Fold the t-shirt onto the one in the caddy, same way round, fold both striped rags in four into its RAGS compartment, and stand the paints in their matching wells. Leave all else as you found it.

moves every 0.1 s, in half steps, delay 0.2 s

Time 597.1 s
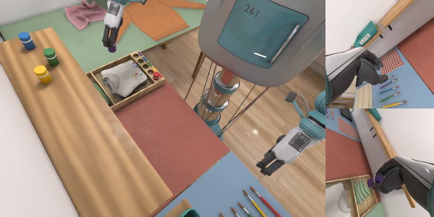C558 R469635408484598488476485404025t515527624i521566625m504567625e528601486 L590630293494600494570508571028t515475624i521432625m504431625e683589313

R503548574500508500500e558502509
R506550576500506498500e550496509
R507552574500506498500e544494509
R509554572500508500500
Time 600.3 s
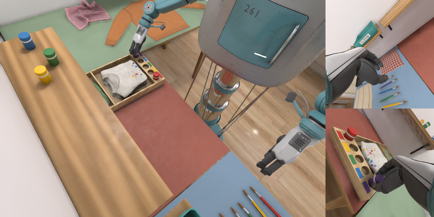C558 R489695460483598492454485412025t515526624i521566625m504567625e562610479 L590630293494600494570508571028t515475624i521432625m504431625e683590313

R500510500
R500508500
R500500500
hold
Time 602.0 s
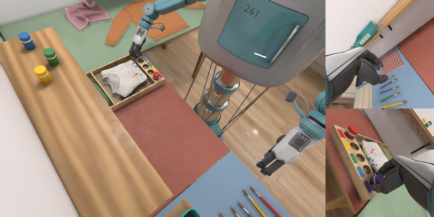C558 R489697460483598492455485412032t515523624i521569625m504571625e561611478 L590630293494600494570508571028t515475624i521432625m504431625e683590313

hold
hold
hold
hold
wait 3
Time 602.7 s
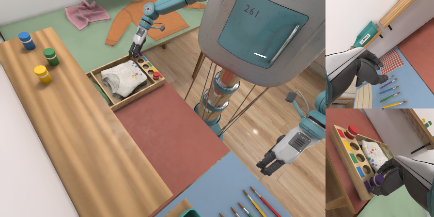C558 R489697460482598492455485412047t515516624i521578625m504578625e561611478 L590630293494600494570508571028t515475624i521432625m504431625e683590313

R500486500
R500468500
R498448498
R494434494
R486426488500502498500
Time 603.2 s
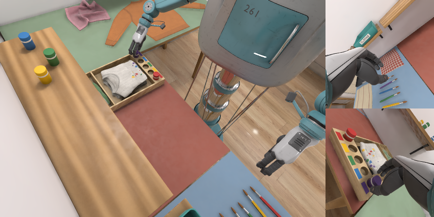C558 R489692460483598492455485412047t515516624i521578625m504578625e562609480 L590630293494600494570508571028t515475624i521432625m504431625e683590313

R476424484500506498500
R464426479500508498500
R453428473500508496500
R447430467498510496500
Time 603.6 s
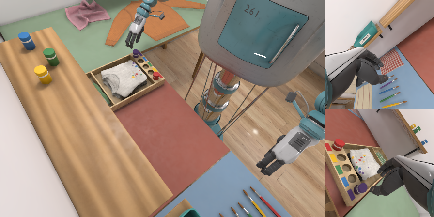C558 R485676458483598493452486413047t515516624i521578625m504578625e566603486 L590630293494600494570508571028t515475624i521432625m504431625e683590313

R445434465500510496500
R445434463500510498500
R445434463500510498500
R449432463500510496500
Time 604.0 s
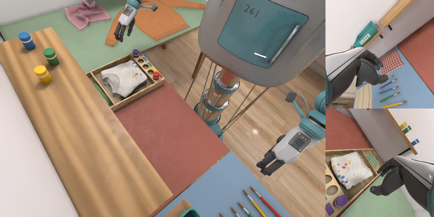C558 R474662451486599495446488417047t515516624i521578625m504578625e559599491 L590630293494600494570508571028t515475624i521432625m504431625e683590313

R453432463500508496500
R453432461500508498500
R453432461500508498500
R455432459500506498500
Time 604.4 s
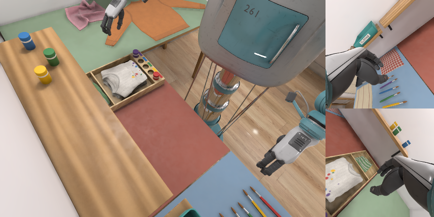C558 R463647443488599496440489421047t515516624i521578625m504578625e548599493 L590630293494600494570508571028t515475624i521432625m504431625e683590313

R455432459498506498500
R453436459500508498500
R451438457500508498500
R451442453500508498500
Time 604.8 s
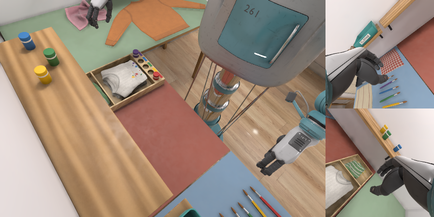C558 R453633434489599496436490424047t515516624i521578625m504578625e535597492 L590630293494600494570508571028t515475624i521432625m504431625e683590313

R451446451500508496500
R449446451500508496500
R447446449500508496500
R445448447500510498500
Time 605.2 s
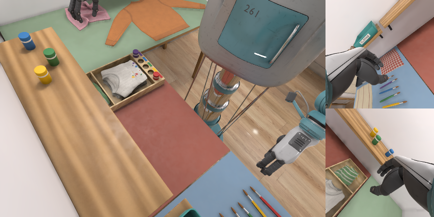C558 R443620424492600497431492428047t515516624i521578625m504578625e518594488 L590630293495600494570508571028t515475624i521432625m504431625e683590313

R443452443500510498500
R443460441500510496500
R443468441500510496500
R447480447500510498500
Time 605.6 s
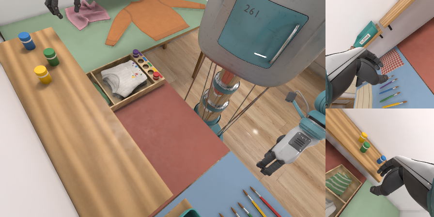C558 R431610412494600498426494433047t515516624i521578625m504578625e500585481 L590630293495600494570508571028t515475624i521432625m504431625e683590313

R451490453500510498500
R455496457500512496500
R459496463500512496500e465464457
R461498467500510498500e477516444
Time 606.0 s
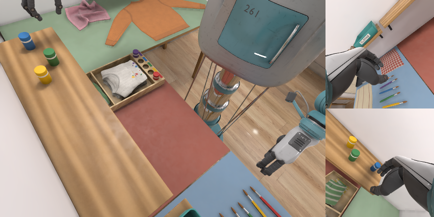C558 R420606401497600499421497439047t515516624i521578625m504578625e487571473 L590630293495600494570508571028t515475624i521432625m504431625e683590313

R463500465498508498500e483546432
R461502459498506498500e484544422
R457510453500504500500
R461514457502502500500
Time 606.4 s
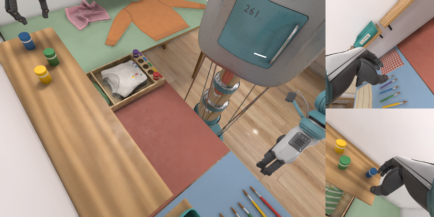C558 R411605394500600499416499445047t515516624i521578625m504578625e481571461 L590630293495600494570508571028t515475624i521432625m504431625e683590313

R469518467
R480514480
R492508490
R498502498
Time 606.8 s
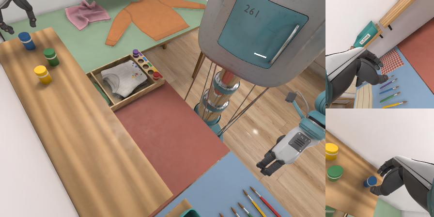C558 R404609386501600500416501446047t515516624i521578625m504578625e478575445 L590630293495600494570508571028t515475624i521432625m504431625e683590313

hold
hold
R500504500
R500512500
R500520500
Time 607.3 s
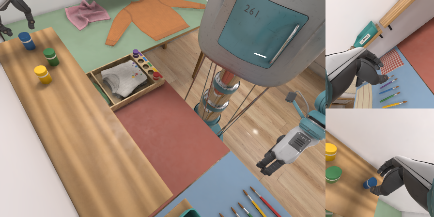C558 R403609386500600500416500446047t515516624i521578625m504578625e478575443 L590630293494600494570508571028t515475624i521432625m504431625e683590313

R500526500
R500530500500502500500
R500530500
R500524500
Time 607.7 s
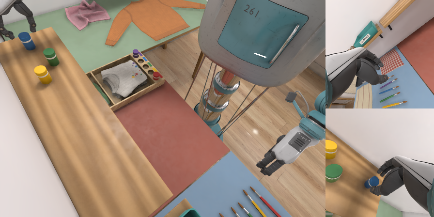C558 R403613386500600500416500446047t515516624i521578625m504578625e479577444 L590630293494600494570508571028t515475624i521432625m504431625e683590313

R500516500
hold
hold
hold
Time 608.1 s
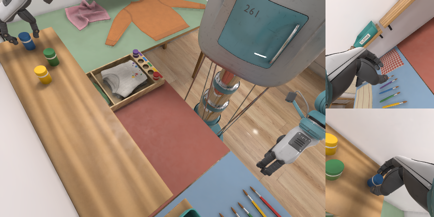C558 R403618386500600500415500447047t515516624i521578625m504578625e479579443 L590630293494600494570508571028t515475624i521432625m504431625e683590313

Rt500506500i500495500m500495500
hold
Rt500506500i500495500m500495500
Rt500504500i500495500m500495500
Rt500504500i500495500m500495500
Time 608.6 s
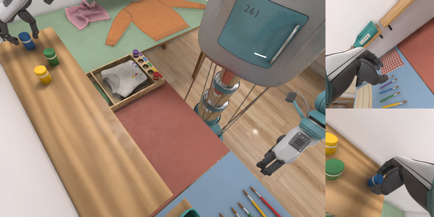C558 R403618386500600500415500447040t515520624i521575625m504574625e479579443 L590630293494600494570508571028t515475624i521432625m504431625e683590313

Rt500504500i500495500m500495500
Rt500504500i500495500m500495500
Rt500499500i500498500m500495500
Rt500499500i500501500m500495500
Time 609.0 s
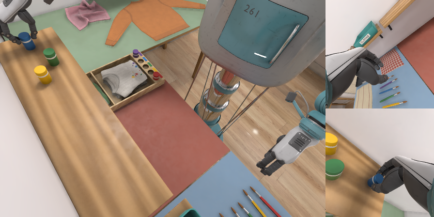C558 R403618386500600500415500447030t515524624i521569625m504569625e479579443 L590630293494600494570508571028t515475624i521432625m504431625e683590313

Rt500505499i500497499m500500499
Rt501513498i500494499m500499499
Rt501515497i500492498
Rt501512497m500497499
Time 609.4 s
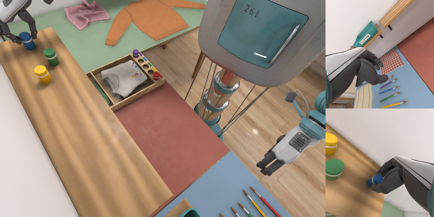C558 R403618386500600500415500447028t515523625i521568625m504565626e479579443 L590630293494600494570508571028t515475624i521432625m504431625e683590313

Ri500492498m500495498
hold
hold
hold
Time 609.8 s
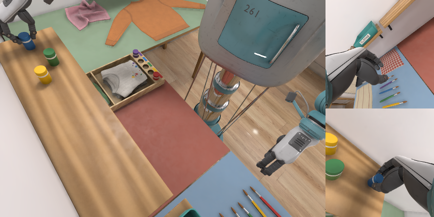C558 R403618386500600500415500447026t515526624i521567625m504566625e479579443 L590630293494600494570508571028t515475624i521432625m504431625e683590313

hold
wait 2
R500486500
R504472502
R514464512498498502500
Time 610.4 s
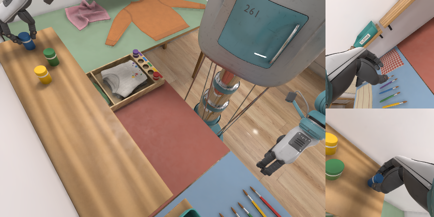C558 R403618386500600500415500447026t515526624i522567625m504566625e479579443 L590630293494600494570508571028t515475624i521432625m504431625e683590313

R531468525498496500500
R551474541500494500500
R565482553500494500500t501513497i499491498e518460606
R565494549500494500500t501514497i499490498
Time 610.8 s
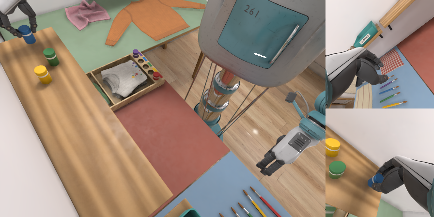C558 R406612388500600499416499446026t515526624i522567625m504566625e480577450 L590630293494600494570508571028t515475624i521432625m504431625e683590313

R559502537500494498500t502516496i499489497m501495499e525472574
R553508531500494498500e533518549
R557514539500492498500e545550543
R565518551500492498500
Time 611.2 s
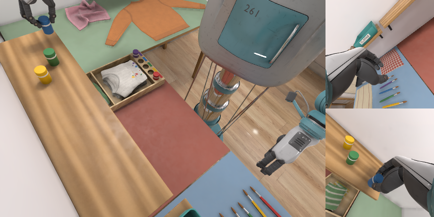C558 R419610398499600499418499442025t515526624i521567626m504566625e484569469 L590630293494600494570508571028t515475624i521432625m504431625e683590313

R567520555500494500500
R565526551500494500500
R561532545500494500500
R557540541500494500500
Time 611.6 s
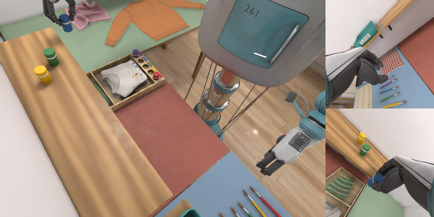C558 R433613407499600499421499438025t515526624i521566625m504566625e496581478 L590630293494600494570508571028t515475624i521432625m504431625e683589313

R555548541500494500500t501514496i499491497
R555554539500494498500t501511498i499492498m500496499
R555560537500494498500
R553564535500494500500
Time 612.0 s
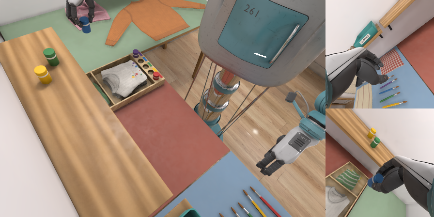C558 R445622417499600498424498435025t515526624i521567625m504566625e511591486 L590630293494600494570508571028t515475624i521432625m504431625e683589313

R551564535500494500500t501512497
R551564537502494498500
R553562537500494498500
R553560535500494500500
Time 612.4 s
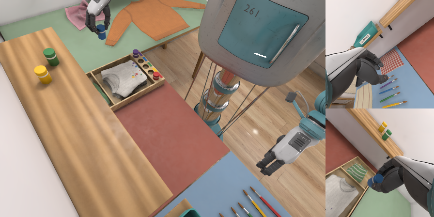C558 R457635424499600498427498431026t515526625i521567625m504566626e527596490 L590630293494600494570508571028t515475624i521432625m504431625e683589313

R553560533500494500500
R551562533500494500500
R551562533500496500500
R551562533500496500500
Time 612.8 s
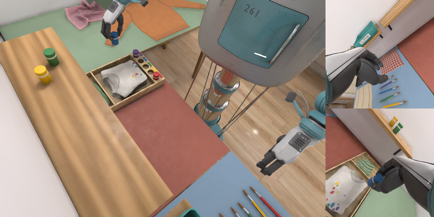C558 R468648432500600498430498428026t515526624i521567625m504566626e541597494 L590630293494600494570508571028t515475624i521432625m504431625e683589313

R551560533500494500500
R551560537500492500500
R551560539500492500500e536486507
R551560541500494500500e540498497
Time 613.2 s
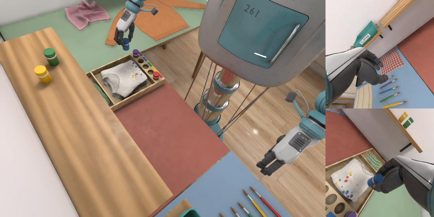C558 R479661439499600498433498426026t515526624i521567625m504566626e553595495 L590630293494600494570508571028t515475624i521432625m504431625e683589313

R549560537500494500500e532500495
R545564531500494500500e516502496
R532566521e504510492
R522566514500498498500e500522484
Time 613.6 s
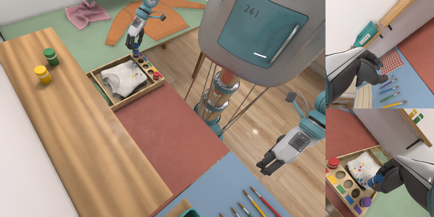C558 R488673447499600498437498423026t515526624i521567625m504566626e560593496 L590630293494600494570508571028t515475624i521432625m504431625e683590313

R512554506t501513497i500491498m500496498e496524482
R504540500t501515496i500490497m500495498
R500522500
hold
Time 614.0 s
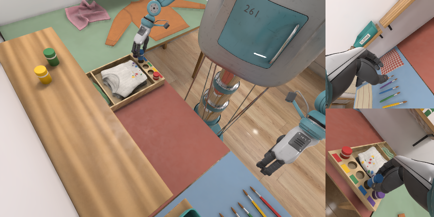C558 R495688451500600497438498421025t515526624i521567625m504566626e560597493 L590630293494600494570508571028t515475624i521432625m504431625e683590313

Rt501511497i499493498m500497498
hold
Rm500497499
R498502500
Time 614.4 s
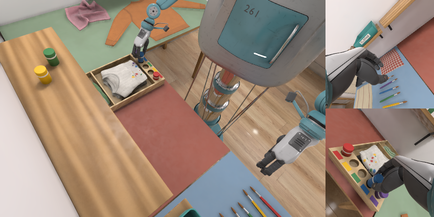C558 R495691451500600498439498421025t515526624i521566625m504565625e560598492 L590630293494600494570508571028t515475624i521432625m504431625e683590313

R498506500
R500508500
R500510500500500502500
R500510500
